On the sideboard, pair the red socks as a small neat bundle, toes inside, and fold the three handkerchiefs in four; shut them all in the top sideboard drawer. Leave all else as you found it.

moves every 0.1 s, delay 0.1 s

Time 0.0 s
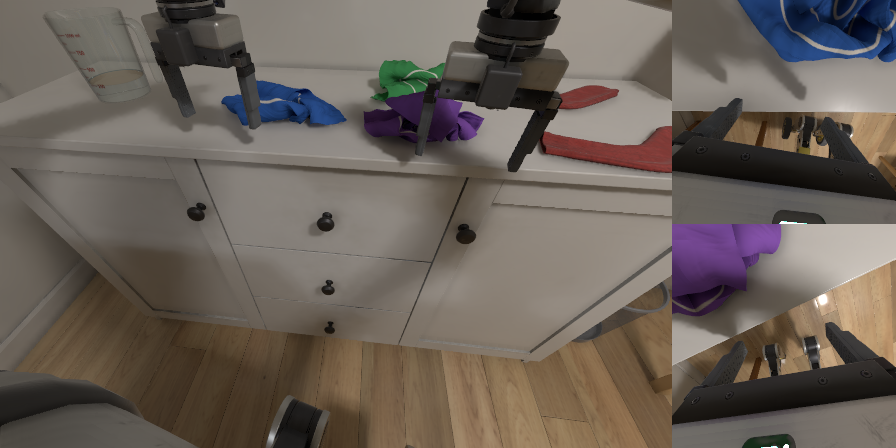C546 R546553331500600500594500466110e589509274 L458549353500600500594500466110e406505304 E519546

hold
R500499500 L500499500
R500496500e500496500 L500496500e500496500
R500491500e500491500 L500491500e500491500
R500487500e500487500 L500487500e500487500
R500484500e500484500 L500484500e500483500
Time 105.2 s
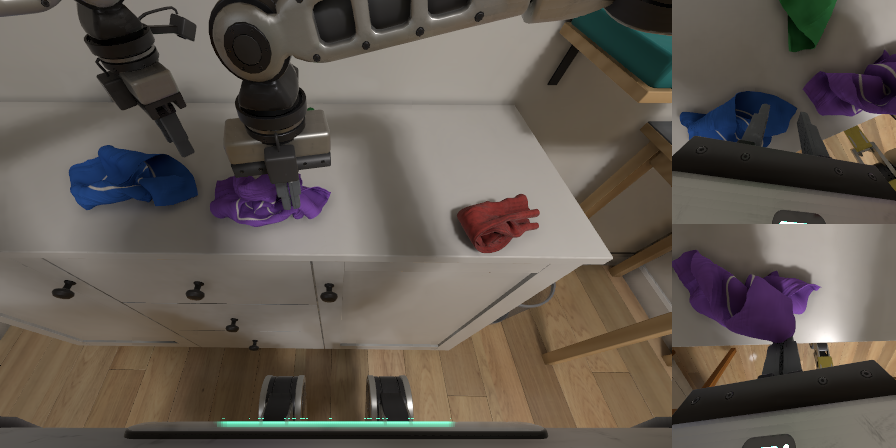C554 R486577314500600500599500517002e556506304 L438574342500600500568500427040e394511285 E500554

R513486504500501500500e513489496
R513486505500502500500
R512487504
R508492503
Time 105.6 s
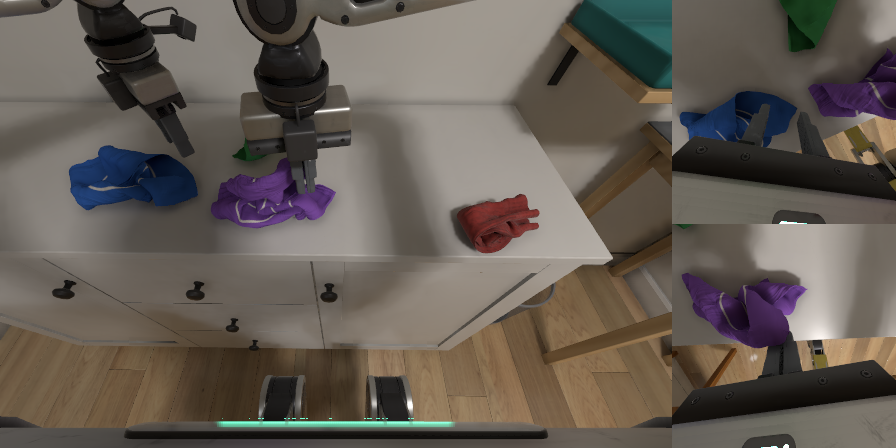C554 R492571316499600500599500515002e562502303 L438574342500600500568500427040e394511285 E500554

R503497501
hold
hold
hold
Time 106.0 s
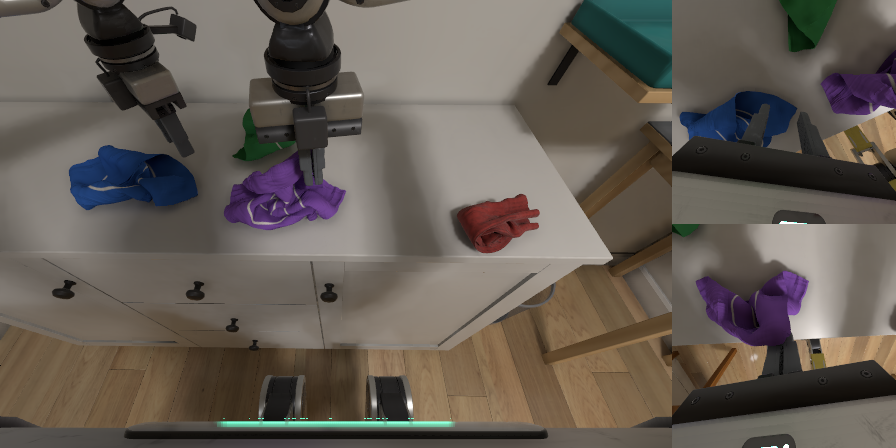C554 R494569317500600500599500514002e564501302 L438574342500600500568500427040e394511285 E500554

hold
hold
hold
hold
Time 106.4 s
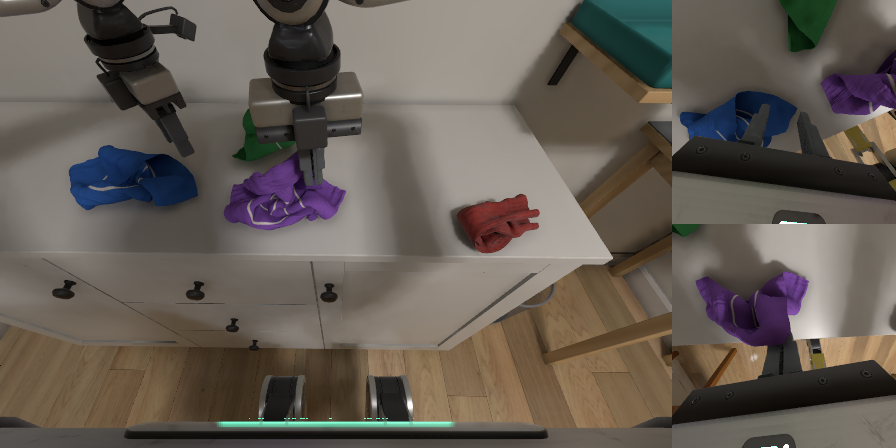C554 R494569317500600500599500514002e564501302 L438574342500600500568500427040e394511285 E500554

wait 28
L502501500500500500497
L511506497
L521511494
L525513493
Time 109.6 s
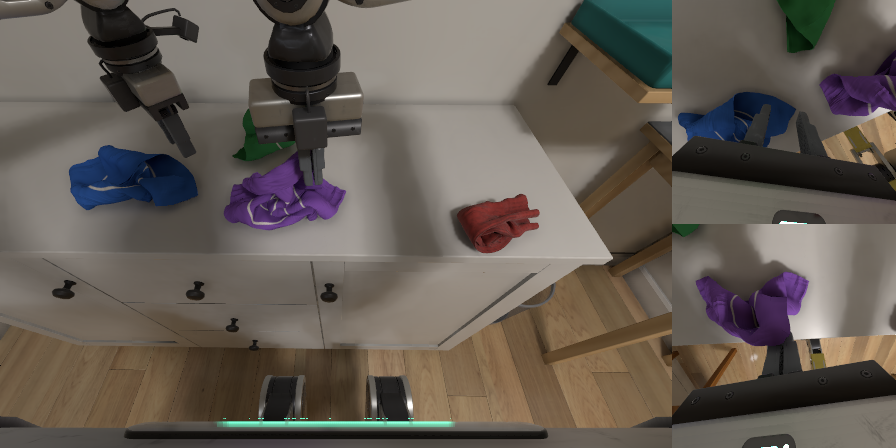C554 R494569317500600500599500514002e564501302 L440575341500600500568500427037e395511286 E500554

L526514493500500500497
L526514493e511501510
L524513493e512500510
L516513495
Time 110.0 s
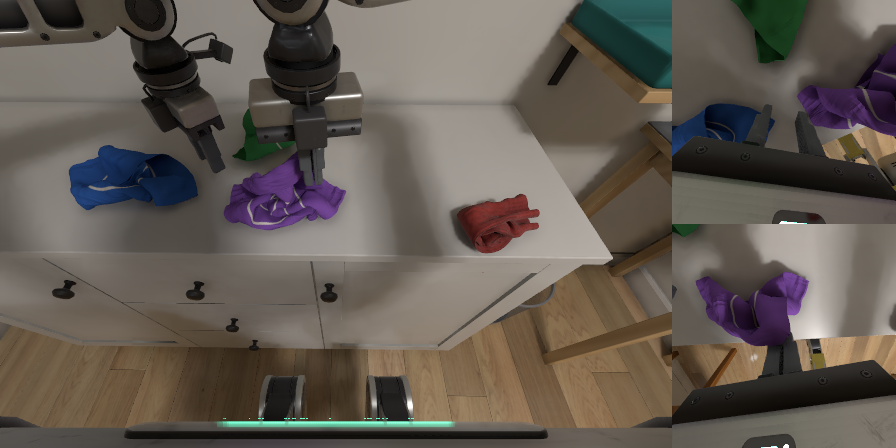C554 R494569317500600500599500514002e564501302 L451580338500600500568500427034e399513290 E500554

L508513496
L504513498
L503512498
L504513498
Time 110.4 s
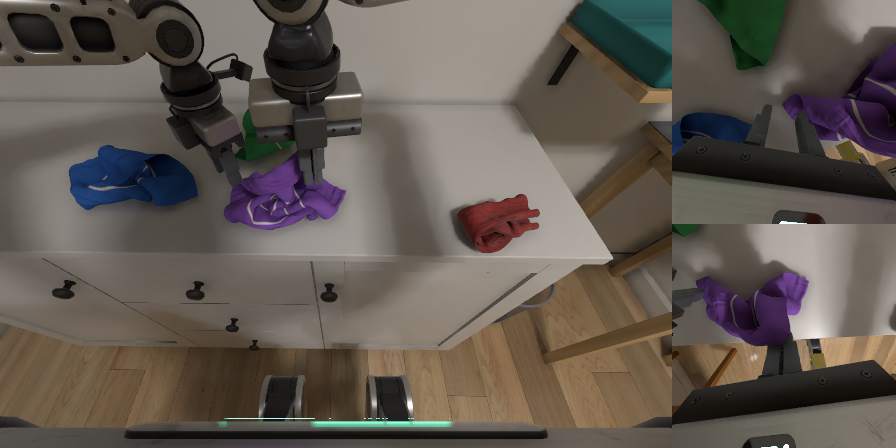C554 R494569317500600500599500514002e564501302 L456586336500600500568500427034e401514293 E500554

L504512498
L502507499
hold
L500500500
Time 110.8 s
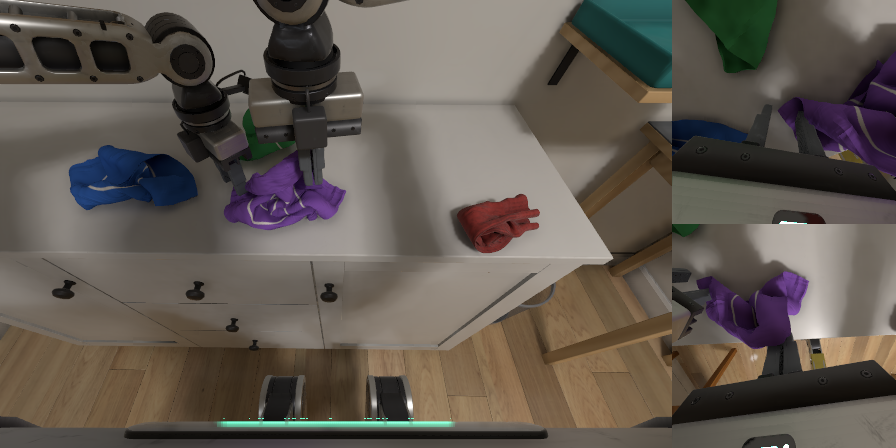C554 R494569317500600500599500514002e564501302 L457590335500600500568500427034e402516293 E500554

hold
L500501500
L500503500
L500506500
L500507500
L500506500
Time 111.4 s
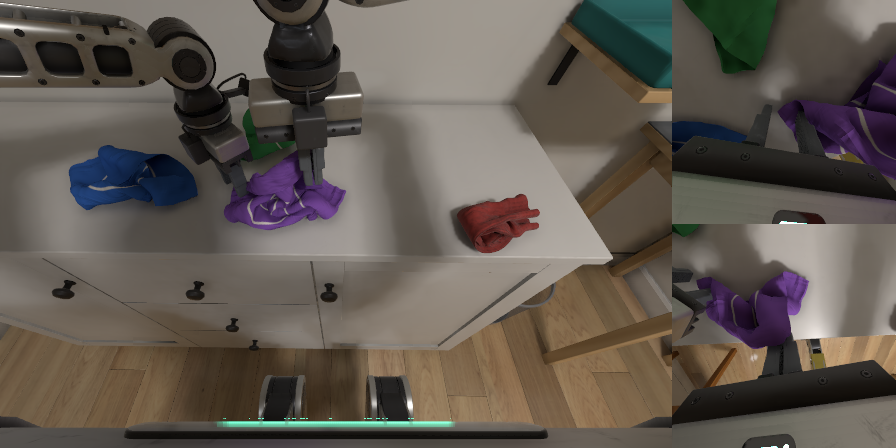C554 R494569317500600500599500514002e564501302 L457592335500600500568500427034e402517294 E500554

L500504500
hold
hold
hold
L500501500500500500492
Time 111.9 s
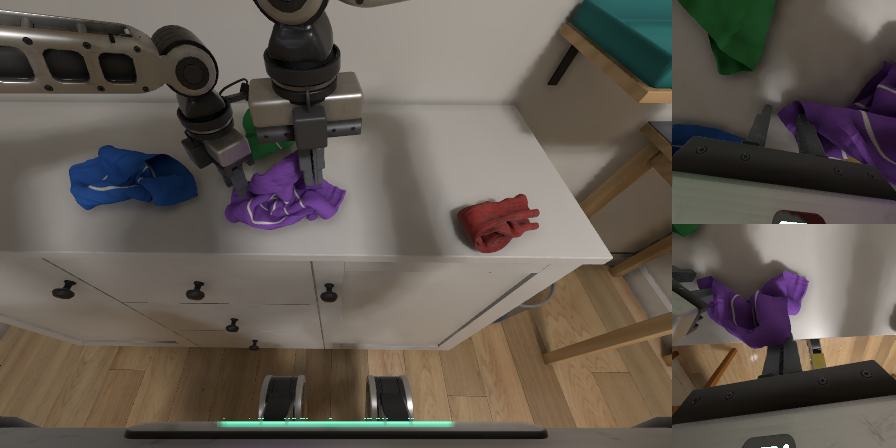C554 R494569317500600500599500514002e564501302 L457593335500600500568500427034e402518294 E500554

hold
hold
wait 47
L499501500500500500490
hold
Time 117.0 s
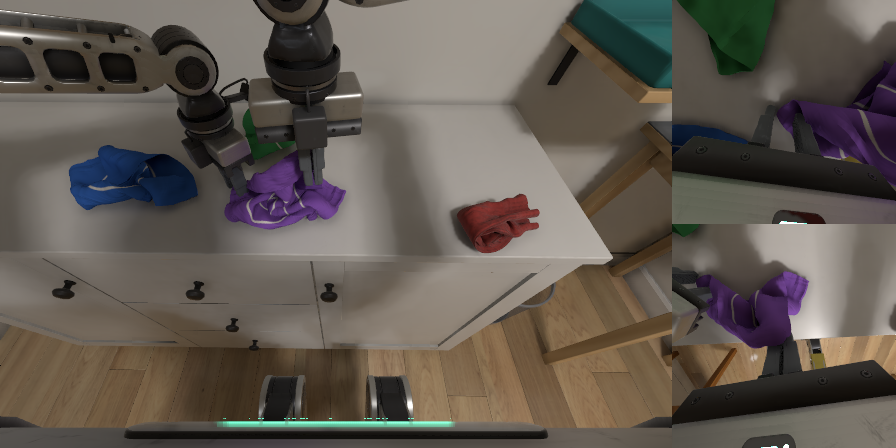C554 R494569317500600500599500514002e564501302 L458593335500600500568500427026e402518294 E500554

hold
hold
L500501500500500500493
hold
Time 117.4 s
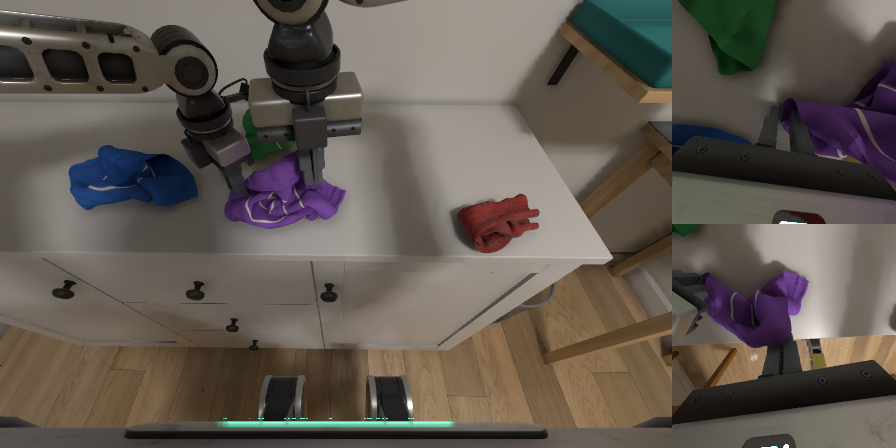C554 R494569317500600500599500514002e564501302 L457593335500600500568500427016e402518294 E500554

hold
hold
L500501500500500500495
hold
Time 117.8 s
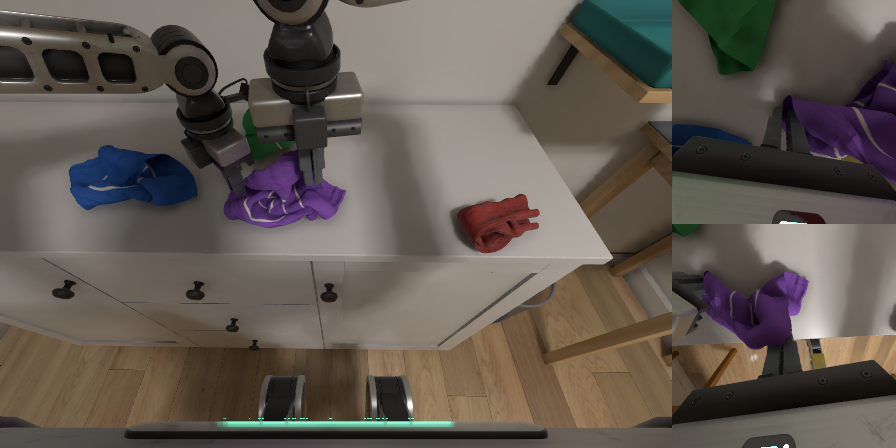C554 R494569317500600500599500514002e564501302 L457593335500600500568500427008e402518294 E500554

hold
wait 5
R506496500500495500500 L502491499
R513492500500490500500 L504482498
R516490500500489500500 L506476497e501486498
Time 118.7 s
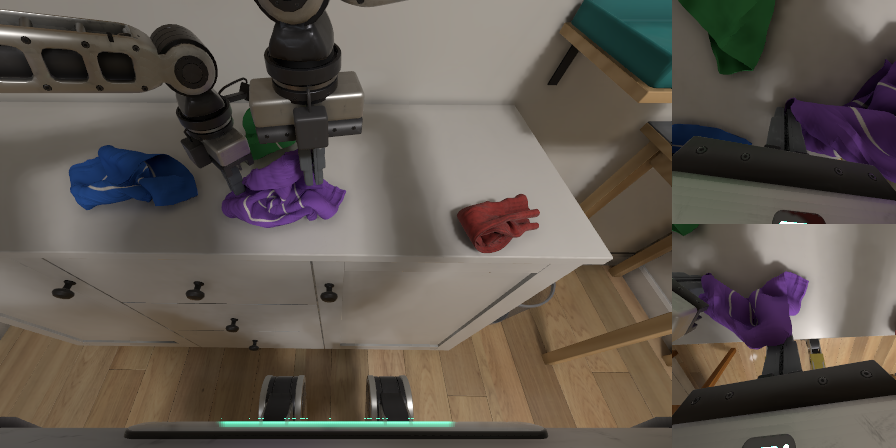C554 R495568317500600500599500517002e565501302 L458592335500600500568499427002e402517294 E500554

R516490500500489500500 L506476497
R516490500500488500500 L505476497
R516491500500488499500 L506477497
R517491500500490499500 L508478494
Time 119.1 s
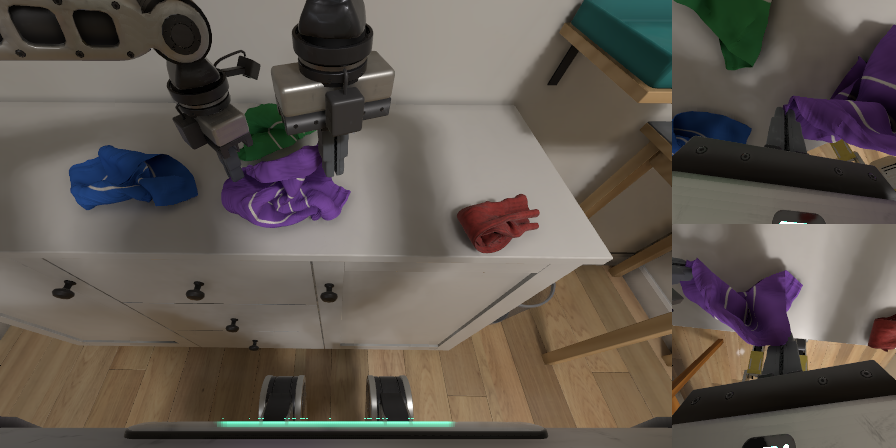C554 R502564317499600500594501534002e572500300 L460582334500600500568500427002e402512293 E500554

R518491502500492500500 L510478492
R519491503500492500500 L511478491
R520491503500492500500 L512479491
R520492502500492500500e517497492 L512479491e506486500
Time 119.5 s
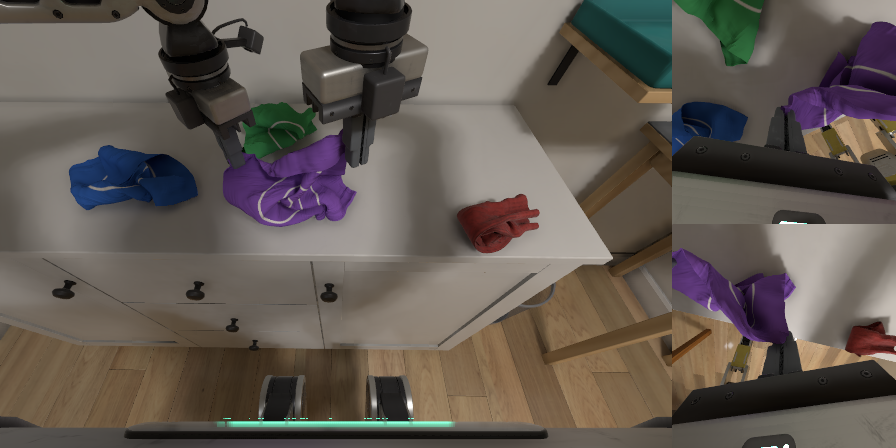C554 R509560317500600500589500546002e579500298 L464572331500600500568500427002e403508292 E500554

R519492502500492500500 L512479491
R519491502499493499500 L511479491
R519491502499493499500 L511479492
R519492503500492500500 L511479491
